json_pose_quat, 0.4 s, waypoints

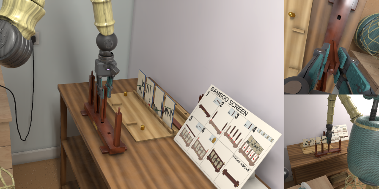R 451 -431 192, 0 -1 -100, -58 81 -1, 19. Base. Camera -861 -829 849, 89 16 -43, 22 -97 10
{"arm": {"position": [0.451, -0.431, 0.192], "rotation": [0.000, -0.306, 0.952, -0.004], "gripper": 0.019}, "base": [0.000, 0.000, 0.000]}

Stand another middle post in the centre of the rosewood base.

{"arm": {"position": [0.451, -0.429, 0.174], "rotation": [0.000, -0.314, 0.949, -0.002], "gripper": 0.000}}
